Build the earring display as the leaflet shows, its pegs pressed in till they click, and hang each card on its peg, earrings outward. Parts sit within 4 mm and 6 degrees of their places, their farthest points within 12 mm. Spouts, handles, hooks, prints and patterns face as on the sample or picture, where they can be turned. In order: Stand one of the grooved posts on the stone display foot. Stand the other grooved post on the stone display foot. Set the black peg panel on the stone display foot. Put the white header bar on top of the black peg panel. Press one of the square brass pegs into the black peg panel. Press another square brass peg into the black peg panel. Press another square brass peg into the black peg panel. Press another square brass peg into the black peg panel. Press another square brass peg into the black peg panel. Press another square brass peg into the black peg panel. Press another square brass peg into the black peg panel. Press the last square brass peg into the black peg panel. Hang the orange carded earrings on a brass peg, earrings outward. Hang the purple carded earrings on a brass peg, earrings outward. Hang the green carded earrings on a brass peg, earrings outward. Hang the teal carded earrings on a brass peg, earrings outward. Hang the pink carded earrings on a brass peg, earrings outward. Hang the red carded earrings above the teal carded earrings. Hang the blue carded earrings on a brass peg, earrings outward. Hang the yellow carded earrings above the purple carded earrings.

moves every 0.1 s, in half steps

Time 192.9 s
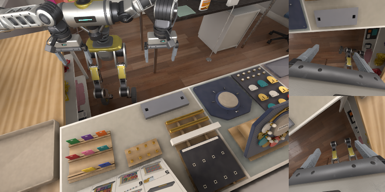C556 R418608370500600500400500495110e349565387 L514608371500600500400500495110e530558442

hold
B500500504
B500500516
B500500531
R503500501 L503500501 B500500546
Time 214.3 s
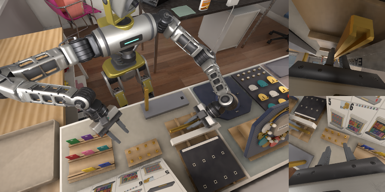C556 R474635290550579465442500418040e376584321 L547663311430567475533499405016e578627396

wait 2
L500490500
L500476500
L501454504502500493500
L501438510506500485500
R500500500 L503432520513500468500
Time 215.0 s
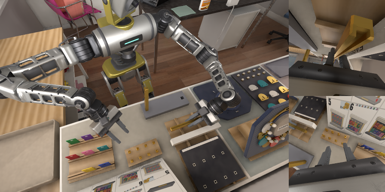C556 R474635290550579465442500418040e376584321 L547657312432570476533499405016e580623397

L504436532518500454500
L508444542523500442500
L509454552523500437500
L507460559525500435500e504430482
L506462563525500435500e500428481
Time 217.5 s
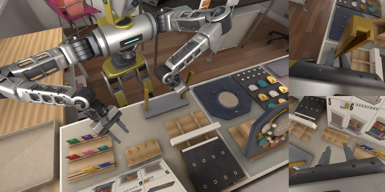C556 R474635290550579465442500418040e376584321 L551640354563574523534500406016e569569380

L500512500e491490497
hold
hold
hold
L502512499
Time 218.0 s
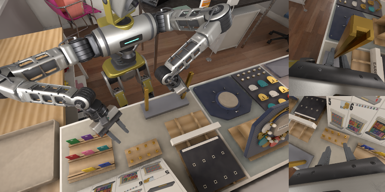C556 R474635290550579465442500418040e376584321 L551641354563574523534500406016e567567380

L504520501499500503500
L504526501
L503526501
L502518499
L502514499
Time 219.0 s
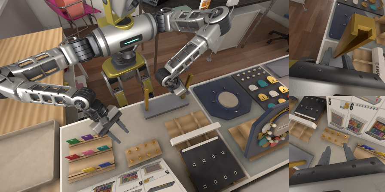C556 R474635290550579465442500418040e376584321 L551644354563574523534500406034e567569379

hold
hold
L497498499
L495490497e494488500
L491478497e485474501
L481458494e472450503
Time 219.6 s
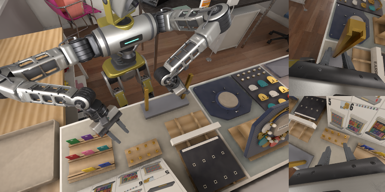C556 R474635290550579465442500418040e376584321 L549641353563574523534500406034e566567379

L473442488501500502500e455434504
L470434480503502503500e450430508
L475432470504504507500e459446509
L486434452508512516500
R502500499 L498438435508522529500
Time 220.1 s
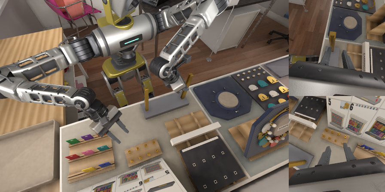C556 R474635290550579464442500418040e376584321 L543623344558579522527507404034e556553381

R509500497 L515446425503532539500
R521500493 L530454425496540544536
R548504486 L551468430487546544500
R576508481500500500460 L566484438479548545500e575528555
R600514477 L578504444474548542500
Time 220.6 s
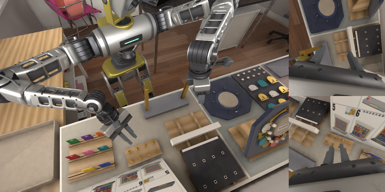C556 R484636287550579465442500418020e386580314 L553614327529596500491503400070e571557391

R608520477e616474449 L585518451468546538500
R612526475e621484458 L587534456460544530500
R611530478e618498467 L584544461453542524500
R611534480e616510476 L575552465449542517500
R609536480e615518485 L566558463444540510500
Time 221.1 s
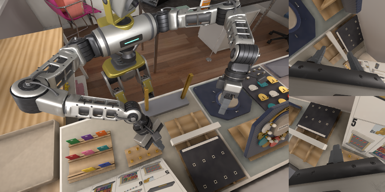C556 R516645280550579465442500418000e418577303 L577625315492589455454457422070e590575409

R609538480e614526494 L554564459442536502500
R606536482e608530502 L542564456440534497500
R589532483 L522562451441530492500
R567526486 L506558449444526491500
R539516491 L492544458459518490500
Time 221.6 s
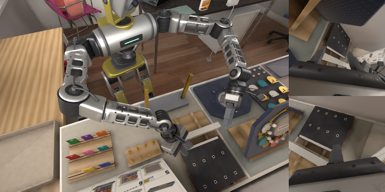C556 R539653277550579465442500418000e444585304 L585640304479559422437431464070e594598418

R515506495 L490530470472510492500
L491512484486506496500
hold
hold
hold
L497500499
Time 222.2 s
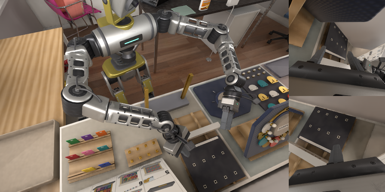C556 R541653276550579465442500418000e446586304 L583644300476550417433429476070e593605417

hold
R499510498
R499520498499498498500
R497528499
R497532497
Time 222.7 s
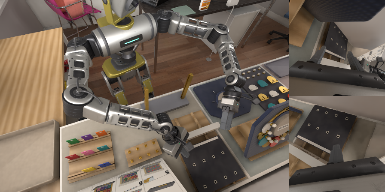C556 R540657276551579465443500418000e445588304 L583644300476550417433429476070e593605417

R497528497
R500522500
R500514500
R500512500
hold
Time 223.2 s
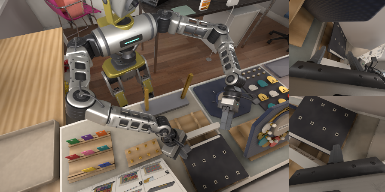C556 R540662275551578465443500418000e446591304 L583644300476550417433429476070e593605417

hold
hold
L498504494
L496508487
L492516475
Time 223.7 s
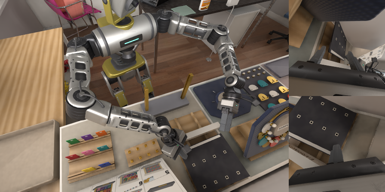C556 R540662275551578465443500418000e446591304 L582645298476550417433429476070e593605415

L489522466499498498500
L487526460
L489524460
L491520465
L492518471
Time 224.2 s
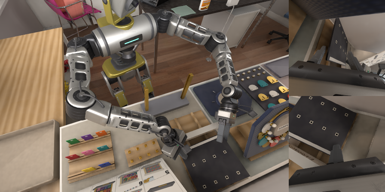C556 R540662275551578465443500418000e446591304 L579651288477550417433430476070e589609406

L496512480
L498508488
hold
L499500498
hold
L499500498500500500460
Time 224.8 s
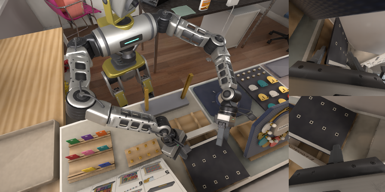C556 R540662275551578465443500418000e446591304 L579652286477550416433430476070e588611403

L500502500500500500460
L500500500500500500460
L497500499500500500470
hold
hold
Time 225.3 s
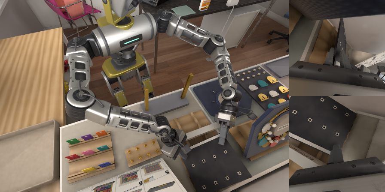C556 R540662275551578465443500418000e446591304 L579651286476547415435427478020e588612403

hold
hold
R497496505
R492486509e491482499 L502514499
R480464511499498498500e475468496 L500504500
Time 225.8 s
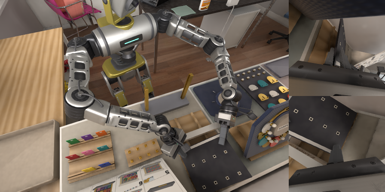C556 R539661277551579465443500418000e445590304 L579651286476547415436427478019e588612403

R469446515500494494500 L500492500e505466496
R454430520501486485500 L495474497e506456494
R444418521503478476500 L488456496e506448494
R441408524501470472500 L478446490e504440486
R444402527500466468500 L473448488e500438481
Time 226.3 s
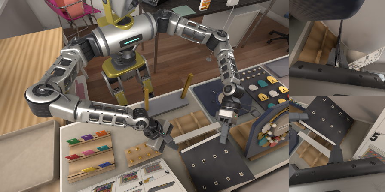C556 R526641282567569474457508410000e421581302 L574640284475547415435427478010e589604402

R450398527497464467500 L473448488e498438482
R453394528496464470536e440498516 L478444490e495442485
R458390531495466472500e411526523 L486436490e498448488
R460384532493466473500e425542521 L494422494499502496500
R460390532492466477500e443538519 L502420499492512494500
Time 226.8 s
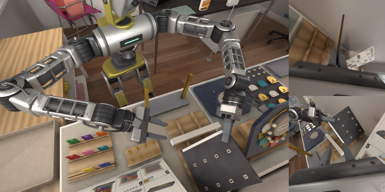C556 R514613290587548497490512401036e396583308 L569624282477550417433430476006e588591399

R469384533491468480500e463518515 L506410504481524494500
R473386534492468482500e478508509 L505410515473534490500
R475386534492470484500e493496504 L500410525466542486500
R480386534494470487500e503486501 L493412536463548485500
R489388535494472489500 L489416544463548485500
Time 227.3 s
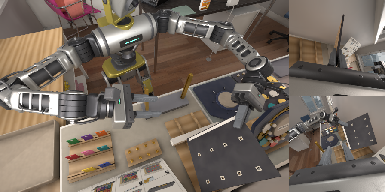C556 R507586298592536517516505401036e391584311 L569602286457536417425435511006e590596403

R502394537494476494500 L480420549463548483500
R511406534495480497500 L475426552462548481500
R515434527498488501500 L469432559462548481500
R516462516499494503500 L468438563463546483500e499496498
R511484507 L464442569462546481500e500492500
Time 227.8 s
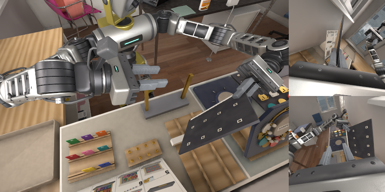C556 R509562307588534532534500406036e399577308 L562581302425519437435463566006e589598402

L463446571462546481500e499490496
L461458572464544480500
L463468571466540482500
R500500500 L471480558474530485500
L483488537482520491500e496514493
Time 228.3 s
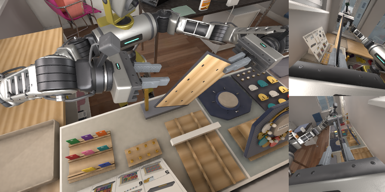C556 R509561307588534532534500406036e400576308 L553570321409518463462497592006e589596402

L491496518492510496500e496514493
L497500503498504501500e497508497
hold
hold
R508506504
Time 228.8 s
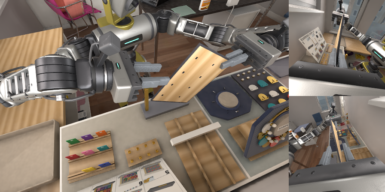C556 R509561307588534532534500406036e400576308 L552570323407518467467501594006e589598401

R518512509501500497500
R533518516
R543524522501502496500e517500494 L500498500499500503500
R546524523e521500493
R540520518e525496494
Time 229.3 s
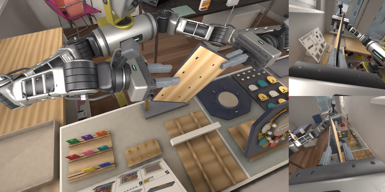C556 R518566311589532532533499406036e404577306 L552570323407518467467501594006e589598401

R530512513499500498500
R520506508
hold
R502502499
hold
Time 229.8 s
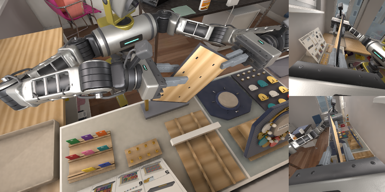C556 R523568313590531532534499406036e407577306 L552570323407518467466501594006e589598401

R500500500500500500464
R500500500
hold
hold
hold
hold
